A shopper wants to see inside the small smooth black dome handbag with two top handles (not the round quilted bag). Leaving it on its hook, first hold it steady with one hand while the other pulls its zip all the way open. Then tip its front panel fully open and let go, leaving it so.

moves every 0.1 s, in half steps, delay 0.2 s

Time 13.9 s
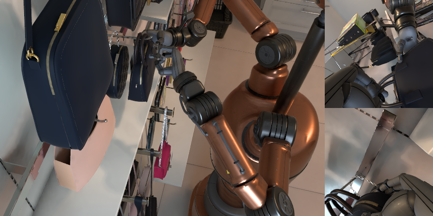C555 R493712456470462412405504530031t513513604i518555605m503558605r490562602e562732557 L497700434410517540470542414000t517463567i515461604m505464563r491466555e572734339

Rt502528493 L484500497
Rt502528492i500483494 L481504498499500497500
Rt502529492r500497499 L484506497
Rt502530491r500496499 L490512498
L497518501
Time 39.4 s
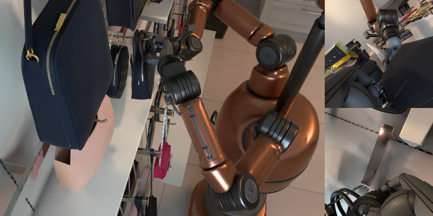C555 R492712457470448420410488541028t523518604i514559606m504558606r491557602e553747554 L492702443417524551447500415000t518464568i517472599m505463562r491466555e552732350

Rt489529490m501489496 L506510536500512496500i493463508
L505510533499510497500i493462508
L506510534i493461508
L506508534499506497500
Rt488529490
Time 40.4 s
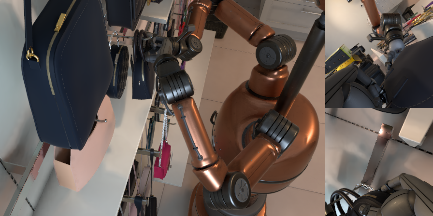C555 R492712457470448420410488541028t523518603i514559606m504558606r491557602e553747554 L492701445422526558440500420000t518464568i517473598m505463562r491466555e547734353

Rt486529490 L504508524503500497500
L501506516505496498500e500510496
L500504509504494500500
L500502504504492500500i493461507
L503500499505492498500i494463505
R503498495 L504496495505490498500
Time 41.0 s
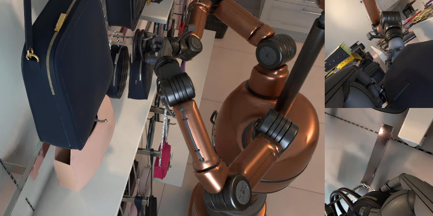C555 R492713458470448420410489541029t518516604i514558606m504558606r491559602e552747554 L491701443420524555444502417000t518463568i515465603m505463562r491466555e549736350

Rt491531489i503479493 L507494494504488500500i495468502
L512492497505490498500
L515492500508492497500i496477500
Rt495532488m500490496r501494498 L514494504508494497500i497481500
L511496505505496498500i497484500
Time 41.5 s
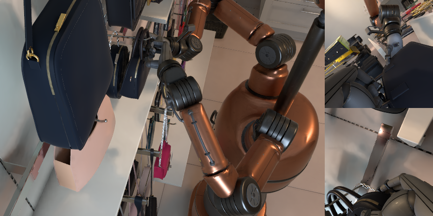C555 R492712457470448420410489541030t515515604i518556606m505558606r491560603e552747554 L491701439415523547453507412000t518463568i513448607m505463562r491466555e556734347

Rt497533489 L508496506504498500500i497486500
L507496508i498488500
Rt499533489i498483494m499491497r500495498 Li498491500
Li502513498
Rt502534489 Li503518497
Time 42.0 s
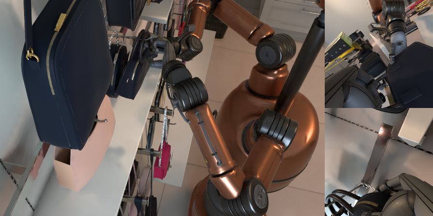C555 R492712457470448420410489541030t513514604i518554605m505557605r492560602e552747554 L493700439414522546456511411000t518463568i511439608m505463562r491466555e558734346

Li503517497
Rt503534489i501484495r500496499 L499500497
L499500497
Rt504534488
hold
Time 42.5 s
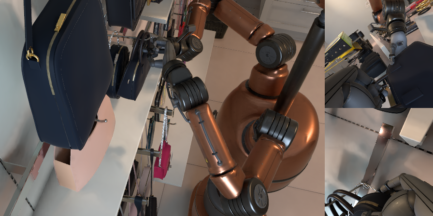C555 R492712457470448420410488541030t514514604i515555605m504557605r492560602e552747553 L493700439414522546456511411000t518463568i515459605m505463562r491466555e558734346

hold
Rt502533489i501482494m501490497r499496499 L500502500501502498500
Rt501525494i501486496m501493498r500497500 L500506500503504499500
Rt500509499i500495499m500497500r500499500 L499510497504508500500
Rt499499500i499501500m499501500r501501500 L498512495505512498500
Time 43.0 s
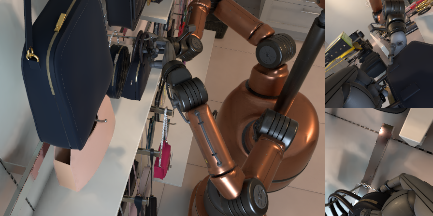C555 R492712457470448420410488541029t517515604i516556606m504557605r491559602e552747554 L493700439414522547455512412000t518463568i515460605m505463562r491466555e557735346

Rt499497500i499503500m499503500r501504500 L497510497505512498500
Rt499496499i499505499m500505499r501505500 L499510497504510500500
Rt498487499i500519498m500513499r500512501
Rt497484500i501522499m500517500r498519500 L500506500501502498500i500501500
Rt497490500i502516499r498513500 L500504500500502500500
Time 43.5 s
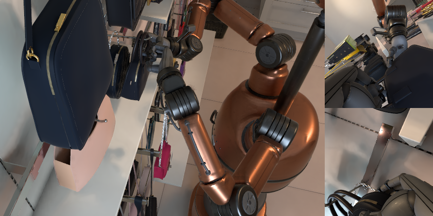C555 R492712457470448420410488541036t517511604i515559606m504560605r492562602e552747554 L492703438419520555447516416000t518463568i515459605m505463562r491466555e552743346

R501502503i502507500m500510500r498508499 Li500502499
R501510512501498498500t499501500i502501500m500505500 L500504500i500503499
R504518520502496496500 L504504500499500497500
R511524529504494495500 L512504499501498494500i500502500
R512528536505494494500 L516504499500498491500i500504499
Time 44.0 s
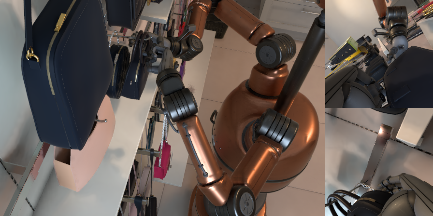C555 R492713458470448420409489541069t513498604i517580605m503579605r490580602e553747555 L493703438420520556446516418000t518463568i514458605m505463562r491466555e552744346

R516530538504494491500 L521504497500498485500
R518528537506494492500 L524502496502496477500i500503499
R527522532506494492500 L527504495501496470500i500501500
R538516527506492492500 L528506496500494467500
R547510522505492494500 L530506496497494468500
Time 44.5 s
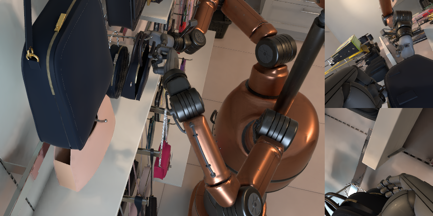C555 R497722468472454416406494535068t513499604i518580605m503580605r490580602e567749566 L498704437422531555451525416000t518463568i514460604m505463562r491466555e558739344

R550506516505494494500 L533508495496494470500
R539504511503494493500 L530510496496496474500
R525502507502496496500 L527512495497496479500i500499500
R510502502 L520512494496498485500
L517510497496500489500e508500497
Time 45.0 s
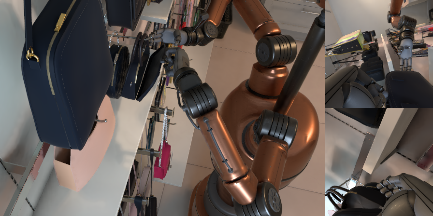C555 R508724473474459412404499529068t513499604i518580605m503580605r490580602e578746572 L506707436431552550463534414000t518463568i515461604m505463562r491466555e566733342

L512508499496500494500
L509506500497500497500i500499500
R502498501
hold
hold
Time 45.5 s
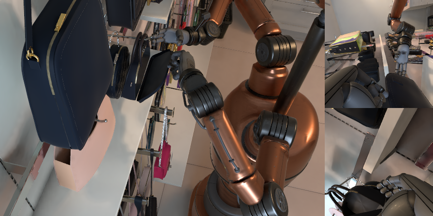C555 R509725473474460412404499529068t513499604i518580605m503580605r490580602e579746572 L510710435435560547467534412000t518463568i515462604m505463562r491466555e569732342

hold
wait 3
R501498498
hold
hold
Li499499500
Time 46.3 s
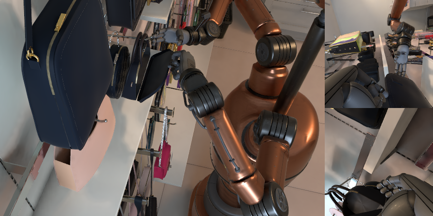C555 R509724473474460412404499529068t513499604i518580605m503580605r490580602e579746572 L510710435435560547467534412000t518463568i515462604m505463562r491466555e569732342

Li499498500
L503498499
L503494499
L501488498
L501480498i500499500
L510474493
L519470487i500499500
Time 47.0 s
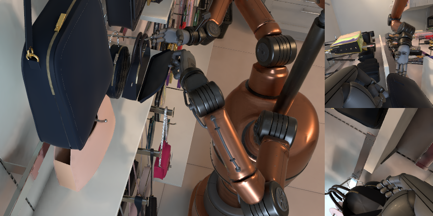C555 R509724473474460412404499529068t513499604i518580605m503580605r490580602e579746572 L511707434435560547467534412000t518463568i515462604m505463562r491466555e569730342

L535472472i500499500
L550476459i500498501
L557484449
L558490445i500499500
L546494457i499499500
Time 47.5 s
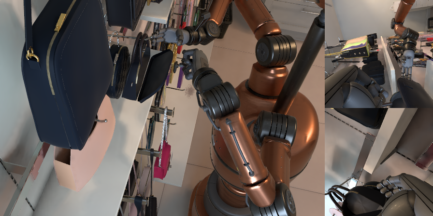C555 R509724473474460412404499529068t513499604i518580605m503580605r490580602e579746572 L521701426435560547467534412000t518463568i515461604m505463562r491466555e576732339

L528496473
L512498488i500499500
Li500501500
L500500500
hold
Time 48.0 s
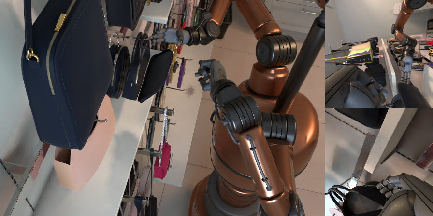C555 R509724473474460412404499529068t513499604i518580605m503580605r490580602e579746572 L528700419435560548467534412000t518463568i515460604m505463562r491466555e581735337

Li500499500
hold
L501498503
hold
Li500499501
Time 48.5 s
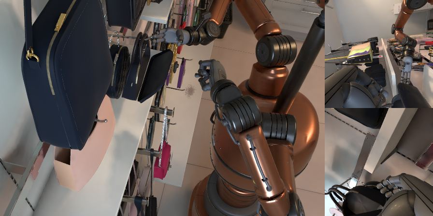C555 R509724473474460412404499529068t513499604i518580605m503580605r490580602e579746572 L528700418435560548467534412000t518463568i515461604m505463562r491466555e581735337

hold
hold
hold
hold
hold
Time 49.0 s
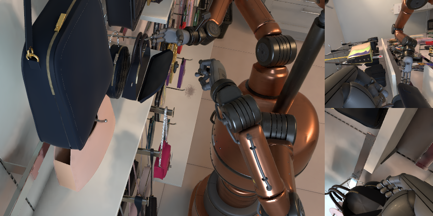C555 R509724473474460412404499529068t513499604i518580605m503580605r490580602e579746572 L528700419435560548467534412000t518463568i515461604m505463562r491466555e581735337

hold
hold
hold
hold
hold
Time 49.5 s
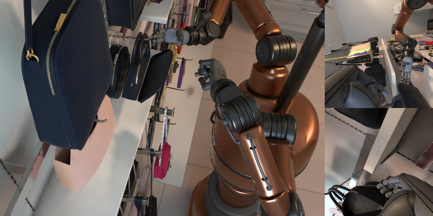C555 R509724473474460412404499529068t513499604i518580605m503580605r490580602e579746572 L528700419435560548467534412000t518463568i515460604m505463562r491466555e581735337

done
